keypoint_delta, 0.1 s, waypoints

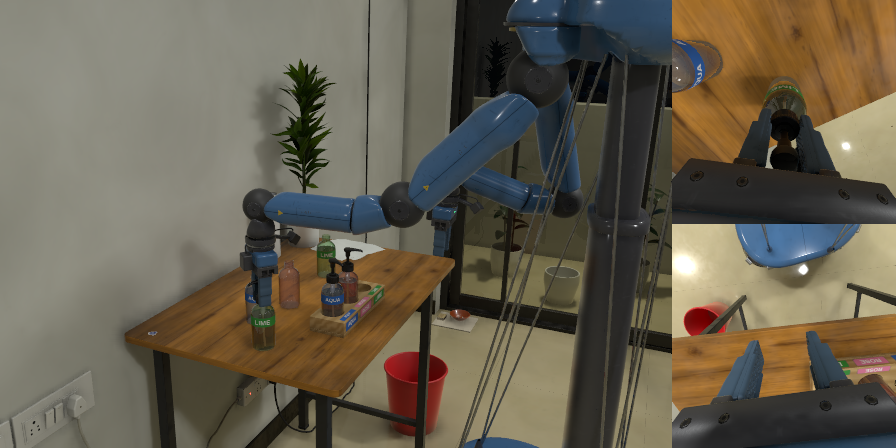R 288 597 1697, -5 100 0, -36 -2 -93, 50. L -168 624 1421, 0 100 0, 42 0 -91, 30. Base. Camera 1500, 0 30 95, 100 -1 0

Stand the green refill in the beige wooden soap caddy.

R500500500499501498500500498 L500480501487500525513500471 B500500500
